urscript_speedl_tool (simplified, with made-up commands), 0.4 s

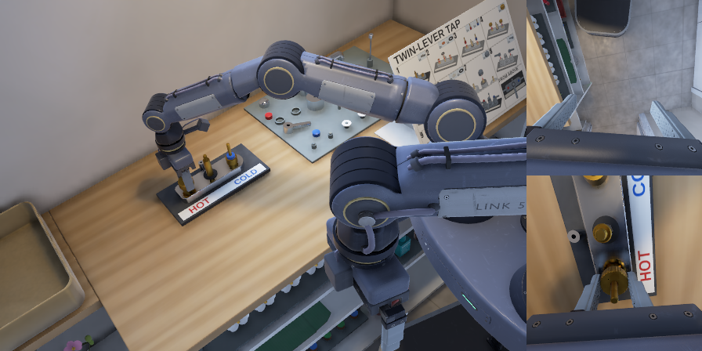R -330 912 906, 0 100 0, 53 0 -85, 38. L 47 592 339, 0 100 0, 35 0 -94, 110. Base. Camera 974, -10 71 70, 99 14 0

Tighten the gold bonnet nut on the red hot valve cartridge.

right: speedl(in_tool([0.001, 0.000, 0.001, 0.00, -0.01, 2.02]), a=5)
right: rq_move(189)
left: speedl(in_tool([0.000, 0.000, 0.000, 0.00, 0.00, 0.00]), a=5)
left: rq_move(0)
set_base([0.000, 0.000, 0.000])
